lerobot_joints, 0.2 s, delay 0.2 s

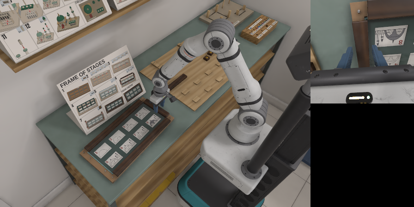R joints -22 29 122 0 29 17, 470 162 44, 1 0 -100, -8 100 0, 44. Torso joints 490. Base. Camera -80 797 1129, 42 -46 -78, -72 -69 2
{"j1.pos": -21.6, "j2.pos": 28.7, "j3.pos": 122.1, "j4.pos": -0.2, "j5.pos": 28.8, "j6.pos": 17.2, "grip.pos": 40, "t1.pos": 489.8, "forward.pos": 0.0, "left.pos": 0.0, "turn_left.pos": 0.0}

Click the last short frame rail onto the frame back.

{"j1.pos": -14.7, "j2.pos": 24.8, "j3.pos": 122.1, "j4.pos": 0.1, "j5.pos": 32.8, "j6.pos": -4.6, "grip.pos": 40, "t1.pos": 489.7, "forward.pos": -0.1, "left.pos": 0.0, "turn_left.pos": 0.0}
